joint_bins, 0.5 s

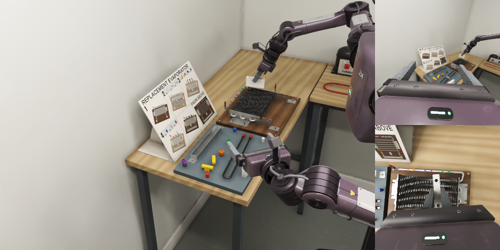R joints 67 100 -84 97 -46 -3 -81, 438 -583 158, 44 -10 -89, -21 -98 0, 15. L joints -19 59 38 114 -53 44 -124, 457 273 404, 44 -90 -7, -90 -44 -2, 110. Torso joints 880. Base. Camera 467 1142 1045, 15 -82 -56, -99 -15 -5

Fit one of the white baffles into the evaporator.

112 127 112 78 158 156 121 26 128 128 128 128 128 128 128 255 128 128 128 128
